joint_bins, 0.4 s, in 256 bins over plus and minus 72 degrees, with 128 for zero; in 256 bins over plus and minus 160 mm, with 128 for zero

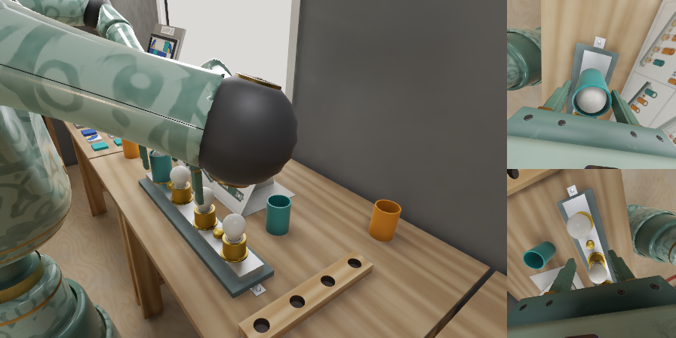R joints 74 51 -88 121 -140 102 135, 376 -206 952, 0 0 -100, -99 11 0, 60. L joints 94 24 -121 108 97 -71 18, 384 100 893, 0 1 -100, 100 0 0, 71. Torso joints 391. Base. Camera 105 -676 1298, 54 70 -48, 80 -60 2

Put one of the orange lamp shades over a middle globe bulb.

128 128 128 128 128 128 128 138 138 139 129 139 135 124 125 164 128 128 128 128
